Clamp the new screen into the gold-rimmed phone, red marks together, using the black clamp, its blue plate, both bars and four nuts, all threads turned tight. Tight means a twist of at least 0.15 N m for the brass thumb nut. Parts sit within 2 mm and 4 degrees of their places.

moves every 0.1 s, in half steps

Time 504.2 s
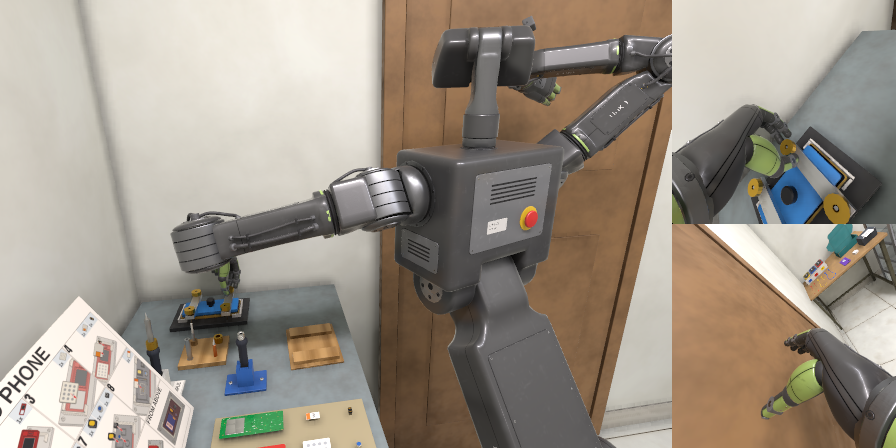C518 R628500530510515598597519487096t515488623i521606624m504606625r487607622l472604602e668490466 L421630502500600501483501402024t518473625i524433625m506435625r490458558l479460553e439563411

L500498500500488500500i500505500m501504500r500502508
L500498500t499497499i499500500m500502499
L502498501499502502500t501486496i499505498m499507497r500500499l500499499
L502498501501520503500t502475492i498510497m499512495r500500497l501500497e498496508
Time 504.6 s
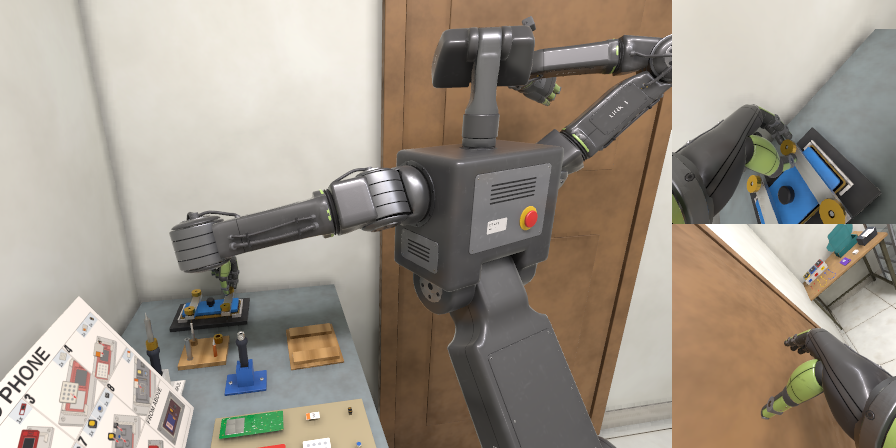C518 R628500531510515598597519487096t515488623i521606624m504606625r487607622l472604602e668490466 L421630502499600501487501401020t516472624i523437625m506437626r490460566l479461560e439562411

L500498500500540500500t503469488i498514495m499515493l501500497
L499498502500564500500t502478493i499509497m500511495r500500497l501500497
L501498503500580500500t501481493r500500497
L504496502500574500500t498481494r500500497l500500498
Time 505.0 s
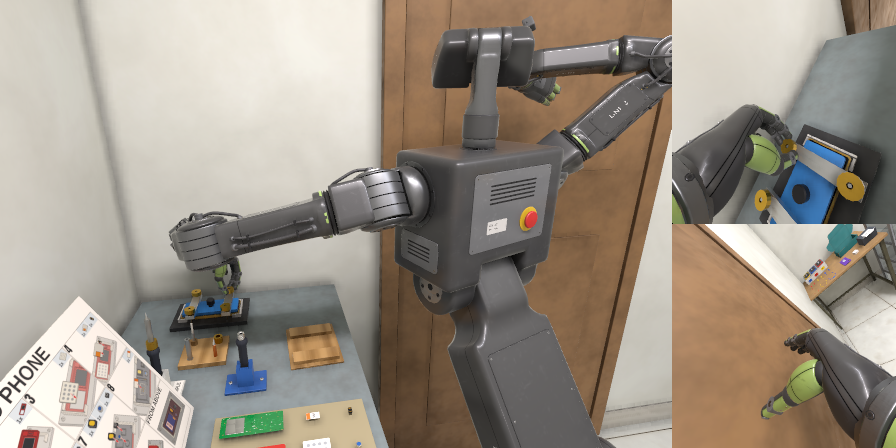C518 R628499531510515598597519487096t515488623i521606624m504606625r487607622l472604602e668490466 L420631502499600501447501415016t521469624i524436625m506439625r490460562l479461556e439565420

L504496500500556500500t495479492i498512496m500510496r500500497l500500498
L505496498500530500500t493476491i498514496m500510496l500500498
Lt492473489i498516494m500510495r500499497l500499498
Lt490473489l500499498
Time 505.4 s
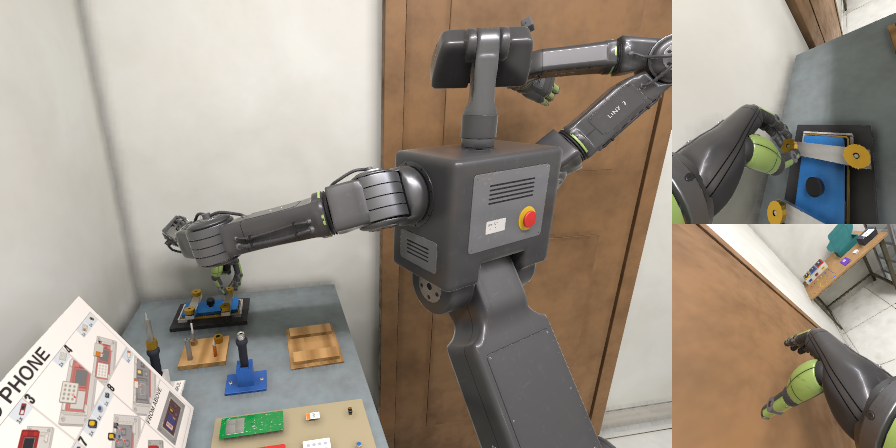C518 R628500531510515598597519487096t515488623i521606624m504606625r487607622l472604602e668491466 L420631503500600502428501431015t524468624i523436625m505441625r490460558l479461553e440567427

L505496498
Lt490474489i498515495r499499499l500499499
Lt489475489i498514495
Lt496482494i498510497m501507497
Lt497494498i499504499m500503499r501500500
L505490498499502502500t500501500i500499500m500499500l500501500
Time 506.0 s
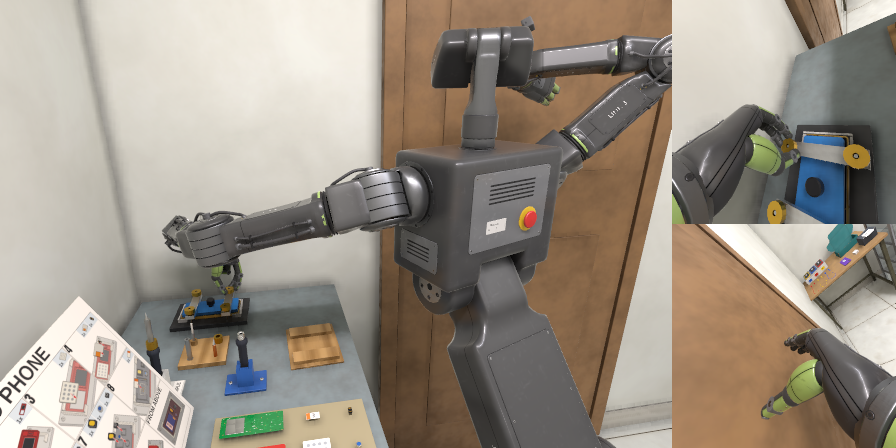C518 R628500531510515598597519487096t515488623i521606624m504606625r487607622l472604602e668490466 L420631503500600502428501431015t524469624i524436625m505441625r490459557l478459552e440567428

L505476498t499503500i500497500m500497500
L505456498t499504500i500495500m500495500
L508430493t496505500m501493500r499501504l500500503
L518414484t494506500i500496500m501492500l501501503
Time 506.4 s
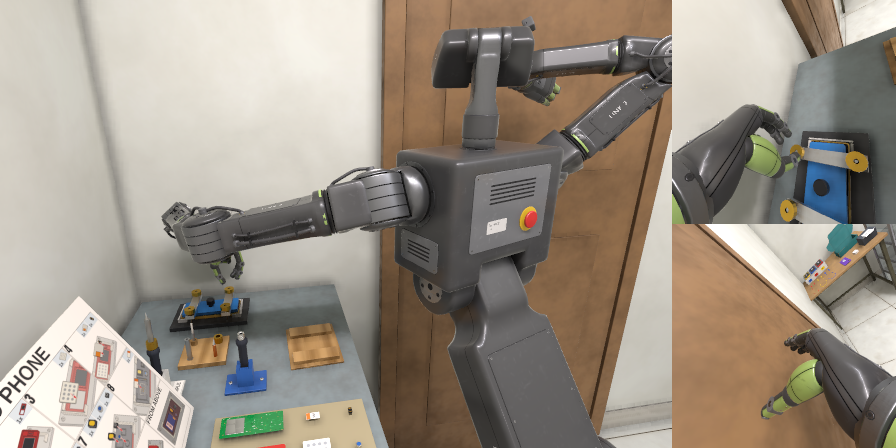C518 R628500531510515598597519487096t515488623i521606624m504606625r487607622l472604602e668490466 L421619502499600501427500432027t521474624i524431625m505433625r490460559l478460553e439564425

L536418470t494516500i499485500m501482500r499499505l500499504e493462444
L551432458t496515500m501484500r500500505l501501504e497464430
L562452447i500490500r500500504l501501504e503470422
L566470445r500501503e509474420
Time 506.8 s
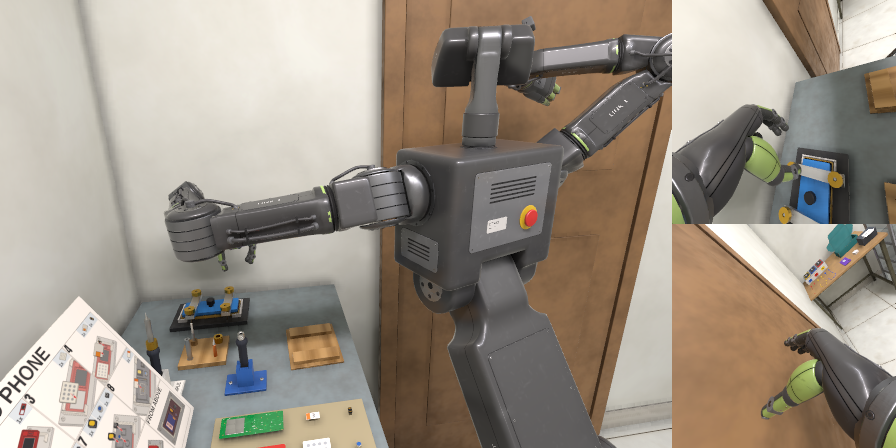C518 R628500531510515598597519487096t515488623i521606624m504606625r487607622l472604602e668490466 L433607492499600501427500432058t516490624i524417625m506416625r490460565l479461558e439556410

L557484454t499502500
L545494466i500499500l500500501
L530498479
L519498489
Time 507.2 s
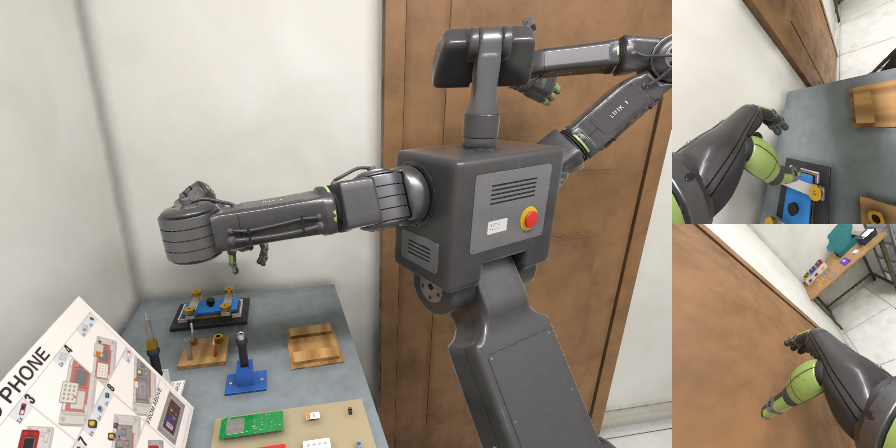C518 R629500530510515598597520487096t515488623i521606624m504606625r487607622l472604602e668490466 L441605485499600502427500432060t515491624i524416625m506416625r490460566l479461560e441553399

L509498495
L503500499
hold
hold
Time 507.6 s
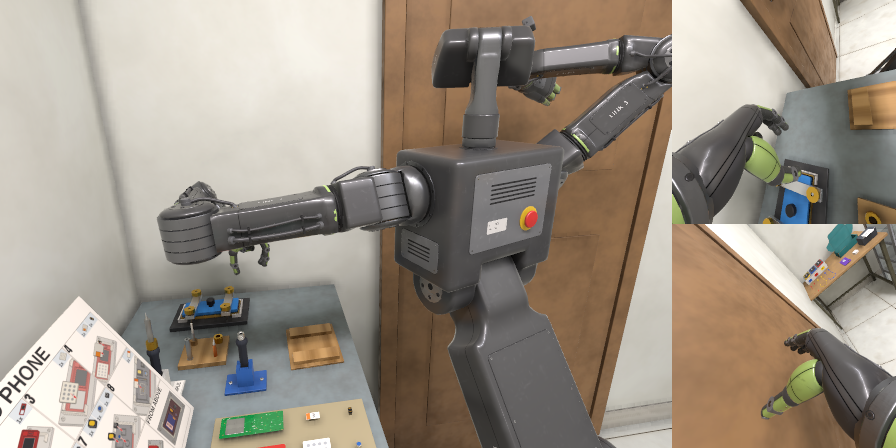C518 R628500531510515598597519487096t515488623i521606624m504606625r487607622l472604602e668490466 L441606484499600502427500432060t515491624i524416625m506416625r490460566l479461560e441552398

hold
hold
hold
hold
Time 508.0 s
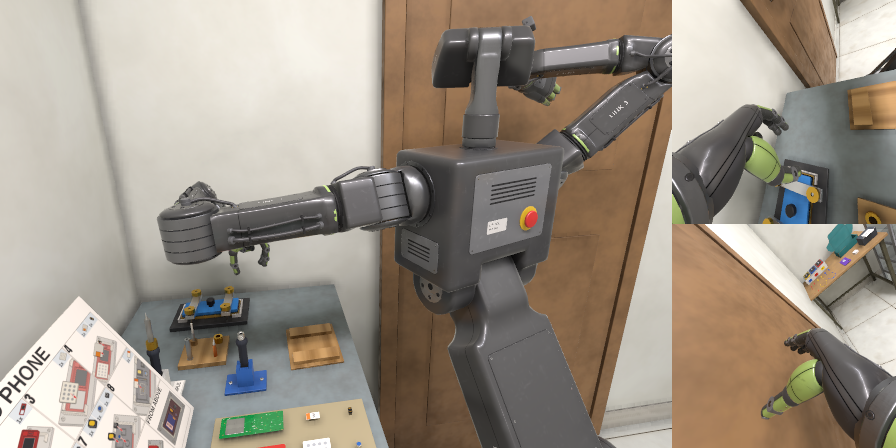C518 R628500531510515598597519487096t515488623i521606624m504606625r487607622l472604602e668490466 L441606484499600501427500432060t515491624i524416625m506416625r490460566l479461560e441552398

hold
hold
hold
hold
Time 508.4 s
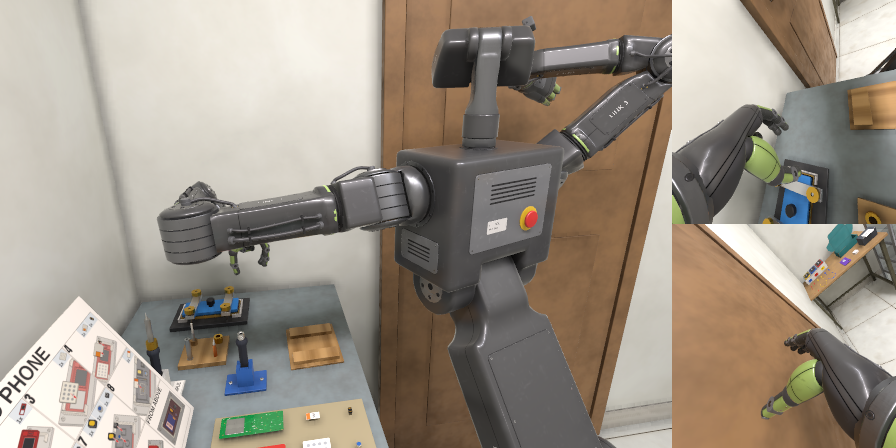C518 R628500531510515598597519487096t515488623i521606624m504606625r487607622l472604602e668490466 L441606484499600501427500432060t515491624i524416625m506416625r490460566l479461560e441552398

done
